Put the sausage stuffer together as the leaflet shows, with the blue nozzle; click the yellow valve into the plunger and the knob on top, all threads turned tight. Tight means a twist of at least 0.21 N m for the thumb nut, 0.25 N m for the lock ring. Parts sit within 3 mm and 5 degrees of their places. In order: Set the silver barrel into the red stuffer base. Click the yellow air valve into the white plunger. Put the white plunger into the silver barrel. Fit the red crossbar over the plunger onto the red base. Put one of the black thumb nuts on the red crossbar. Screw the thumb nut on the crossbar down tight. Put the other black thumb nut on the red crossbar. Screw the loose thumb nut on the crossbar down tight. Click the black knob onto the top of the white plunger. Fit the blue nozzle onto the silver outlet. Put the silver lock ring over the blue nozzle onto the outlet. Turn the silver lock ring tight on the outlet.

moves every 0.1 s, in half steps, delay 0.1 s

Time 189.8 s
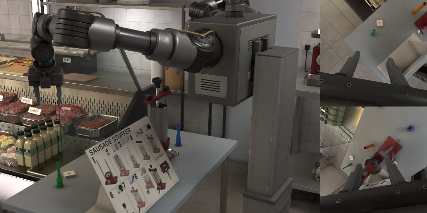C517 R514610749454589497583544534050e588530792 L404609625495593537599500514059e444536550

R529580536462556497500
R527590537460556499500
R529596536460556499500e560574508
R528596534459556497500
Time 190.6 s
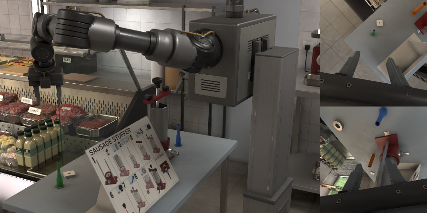C517 R525645764450586486573533440050e611558795 L404609625495593537599500514059e444536550

R526592535460554499500
R525588534463552499500
R523574528466544499500
R518560522473536499500
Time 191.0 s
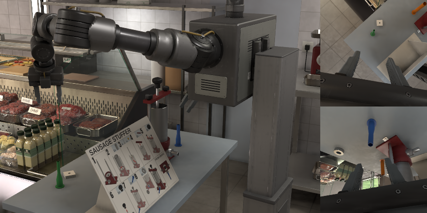C517 R529662770446582483550514414050e616567794 L404609625495593537599500514059e444536550

R511540517482524499500
R508526509490516500500
R503512503496508501500
hold
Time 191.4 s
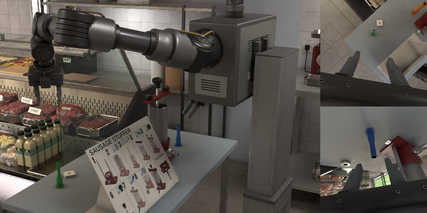C517 R532671774443580482531501405050e617572793 L404609626495593537599500514059e444536550

hold
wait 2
R497504500
R493512498
R487524497499500498500
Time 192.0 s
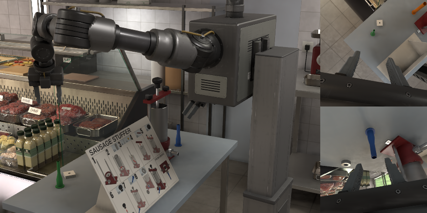C517 R532672773443580482531501405050e617572793 L404609625495593537599500514059e444536550

R481534495
R474546493
R471554490
R468560490498500501500
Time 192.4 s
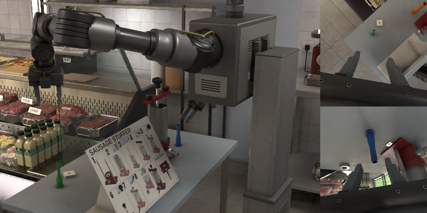C517 R529678773443580481531500405050e611576794 L404609625495593537599500514059e444536550

R470558491
R474552490
R478542492
R485530494
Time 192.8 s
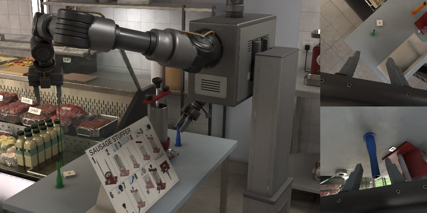C517 R523689771443580480531499405050e601585793 L404609625495593537599500514059e444536550

R492520496
hold
hold
hold
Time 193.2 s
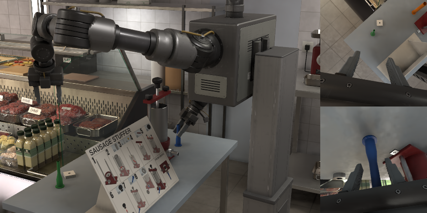C517 R520694770443580481531499405050e598588792 L404609625495593537599500514059e444536550

R500500500500500500460
R500500500500500500460
R500500500500500500460
R500500500500500500467
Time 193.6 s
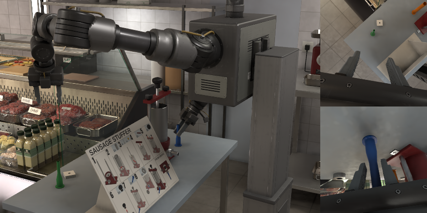C517 R520694770443580481531499405026e598588792 L404609625495593537599500514059e444536550

hold
hold
R500498500
R500490500
R500478500
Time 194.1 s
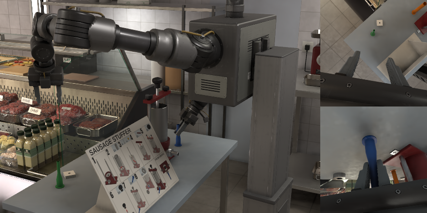C517 R520694770443580481531499405016e598588792 L404609625495593537599500514059e444536550

R500460500e509468508
R502448499
R500452500
R500466500
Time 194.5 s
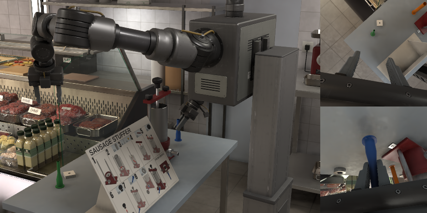C517 R520686770443580481531499405016e600583793 L404609625495593537599500514059e444536550

R500482500
hold
R500500500
hold
hold
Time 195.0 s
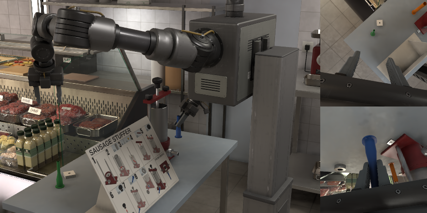C517 R520683770443580481531499405016e602581794 L404609625495593537599500514059e444536550

hold
R502500493506496501500
R504502486510492502500
R509506472519486505500
R516508459528478509500
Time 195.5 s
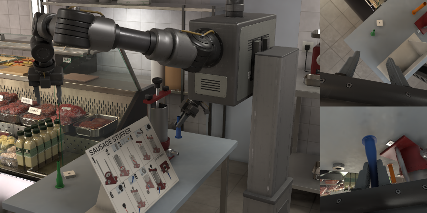C517 R521683769443580482533502406016e602581794 L404609625495593537599500514059e444536550

R520512442540470511500
R526512433548464515500e518540488
R528514423553460514500e517552483
R528514423554458516500e512562477
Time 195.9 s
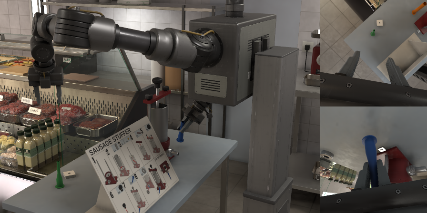C517 R525685757439579492552532421016e603586792 L404609625495593537599500514059e444536550

R525514420555458517500e506572472
R527514419555458517500
R527512419555458517500
R527512422557458516500
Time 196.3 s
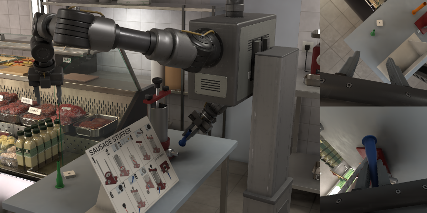C517 R530688743433574501564559450016e605599787 L404609625495593537599500514059e444536550

R527512422557458516500
R525512420558458517500
R526512417558458517500e534592418
R526510417558458517500e552580414
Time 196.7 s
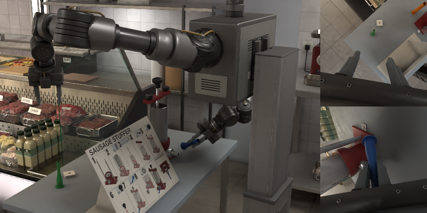C517 R536691725423564506564577501016e608618775 L404609625495593537599500514059e444536550

R527510419557458516500e559566417
R524512419555458517500e548554423
R513514430549462517500e527540437
R500518446544468513500e517530451
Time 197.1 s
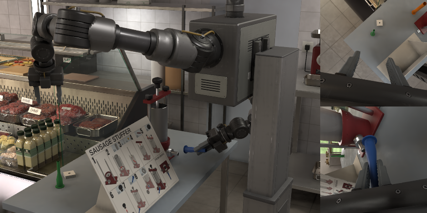C517 R541693709415552505548574546016e618632759 L405609625495593537599500514059e444536550

R488520466532476508500e505522468
R482520481522482505500e492514483
R476516496513490503500
R480512504
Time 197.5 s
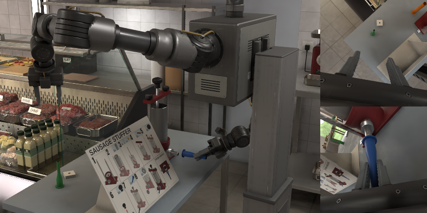C517 R538697703411546502535565567016e619637752 L404609625495593537599500514059e444536550

R488506507
hold
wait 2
R499500498
R496500498
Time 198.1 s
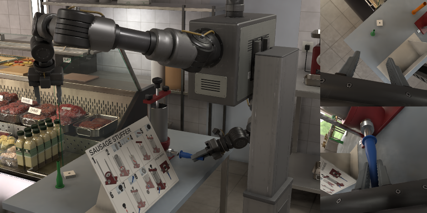C517 R536698703411546502535564568016e617637752 L404609625495593537599500514059e444536550

R492500499
R491500502
R491500505
R491500505
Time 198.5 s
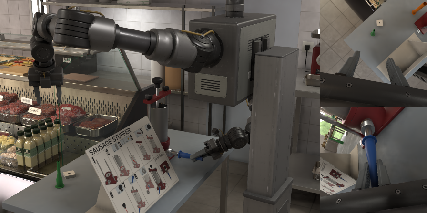C517 R535698703411546502535564568016e616637752 L404609625495593537599500514059e444536550

R491500505
R491500505
R489500506
R489500506
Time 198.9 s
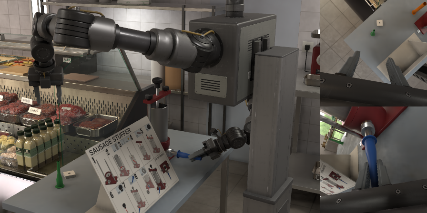C517 R533698704411546502535564568016e615637752 L404609625495593537599500514059e444536550

R491500505
R491500505
R491500505
R489500506
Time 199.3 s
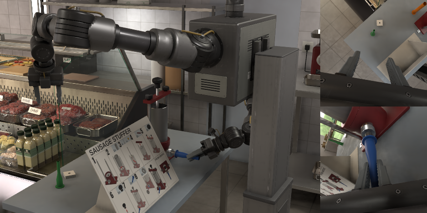C517 R531698705411546502535564568016e614637753 L404609625495593537599500514059e444536550

R489500506
R489500506
R491500505
R491500505
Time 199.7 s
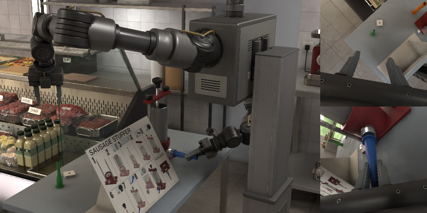C517 R529698706411546502535564568016e613637754 L404609625495593537599500514059e444536550

R491500505
R491500505
R491500505
R491500505
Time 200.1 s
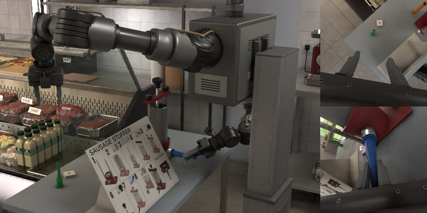C517 R527698707411546502535564568016e612637754 L404609625495593537599500514059e444536550

hold
hold
hold
hold
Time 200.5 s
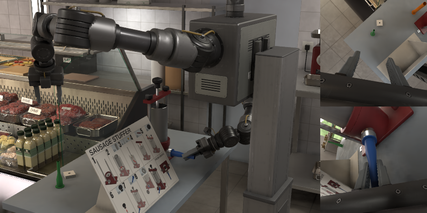C517 R527698708411546502535564568016e611636755 L405609625495593537599500514059e444536550

R500500500
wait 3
R498500501500500500514
hold
hold
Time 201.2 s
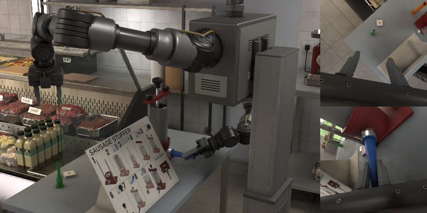C517 R527698708411546502535564568016e611637754 L404609625495593537599500514059e444536550

hold
R503498500
R510494500
R518486506
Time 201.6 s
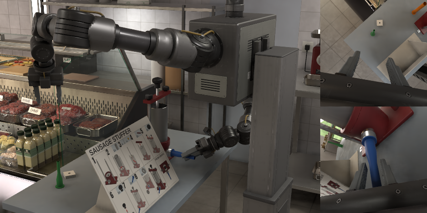C517 R526698708411546502535564568030e611636755 L404609625495593537599500514059e444536550

R528478519502500499500
R530472537505500496540
R529470561508502494540
R520468585510504490540
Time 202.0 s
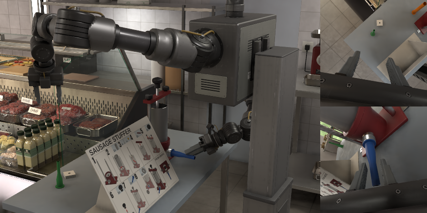C517 R531694711412547503536563569036e615633758 L404609625495593537599500514059e444536550

R503468608513506487530e509434568
R489470623514506486500e499426572
R482472633516506487500e495420571
R480474634514506486500
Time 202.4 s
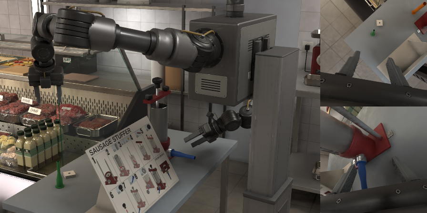C517 R532688731416554510543554572080e618621770 L404609625495593537599500514059e444536550

R480474634514506486500
R475476628516506485500
R466480623516506485500
R449488608516506485500
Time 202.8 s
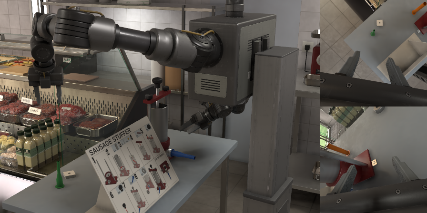C517 R528683757422560519550542576080e618605782 L404609625495593537599500514059e444536550

R429498596516506485500
R412508582516506485500e423494516
R395518570516508485500
R384522563516508485500
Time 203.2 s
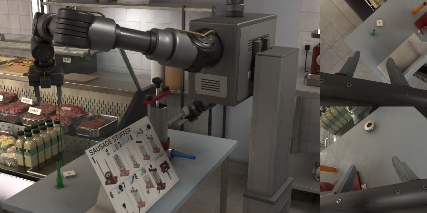C517 R515683777429565529557528577080e609600786 L404609625495593537599500514059e444536550

R383524556515506483500
R383522556515506483500
R386522553514506486500
R394520550514506486500
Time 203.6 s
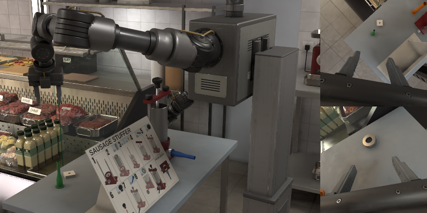C517 R492687789438568539563514577080e587604785 L404609625495593537599500514059e444536550

R412518543511506488500
R430514534510504490500
R455510521
R475506510505502496500
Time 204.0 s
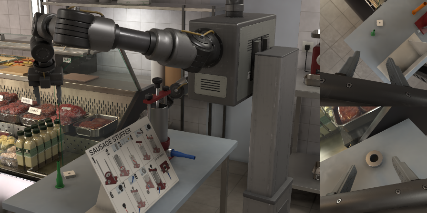C517 R473691798445569547566502575080e567607778 L404609625495593537599500514059e444536550

R491502505
hold
hold
hold
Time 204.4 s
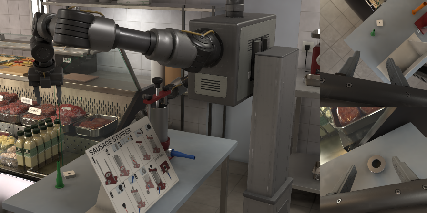C517 R470691799447569548567500574080e562608775 L404609625495593537599500514059e444536550

R500506500
R498512501
R497522505
R495532509
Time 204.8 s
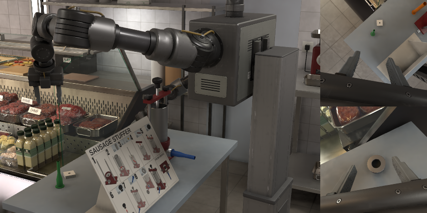C517 R470693800447569548567500574080e562608775 L404609625495593537599500514059e444536550

R492544512498498501500
R488552510
R487546513
R489538509
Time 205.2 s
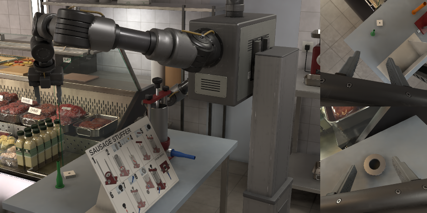C517 R468701802446569547566501575080e558613769 L404609625495593537599500514059e444536550

R493526508
R495518504
hold
hold
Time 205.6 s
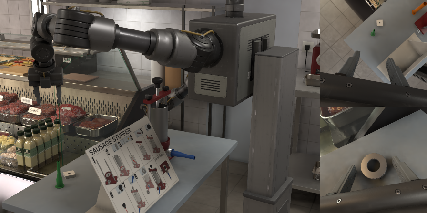C517 R466707803446569547566501575080e553617763 L404609625495593537599500514059e444536550

hold
R501500502500500500460
R500500500500500500460
R500500500500500500460
R500500500500500500460
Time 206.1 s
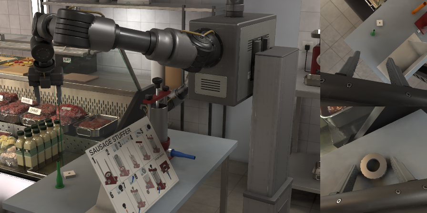C517 R466707803446569547566501575066e552617762 L404609625495593537599500514059e444536550

R500500500500500500460
R500500500500500500490
R500494500500500500490
R500484500500500500490
